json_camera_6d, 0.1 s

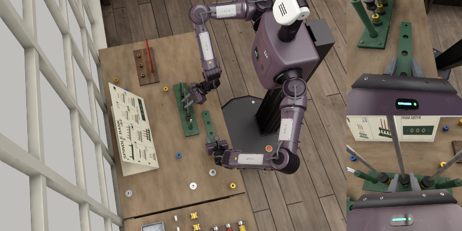R 67 -66 1838, -64 53 56, -37 -85 37, 28. L 214 126 1825, -14 -42 90, 98 -19 6, 40. Base. Camera 1744, -2 -40 -92
{"right": {"position": [0.067, -0.066, 1.838], "rotation": [-0.670, -0.033, -0.742, -0.371, -0.850, 0.374], "gripper": 0.028}, "left": {"position": [0.214, 0.126, 1.825], "rotation": [-0.141, -0.887, -0.440, 0.981, -0.186, 0.060], "gripper": 0.040}, "base": [0.000, 0.000, 0.000]}

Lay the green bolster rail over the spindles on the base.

{"right": {"position": [0.069, -0.068, 1.834], "rotation": [-0.669, -0.035, -0.743, -0.371, -0.850, 0.374], "gripper": 0.000}, "left": {"position": [0.215, 0.126, 1.825], "rotation": [-0.145, -0.887, -0.439, 0.979, -0.191, 0.064], "gripper": 0.000}, "base": [0.000, 0.000, 0.000]}
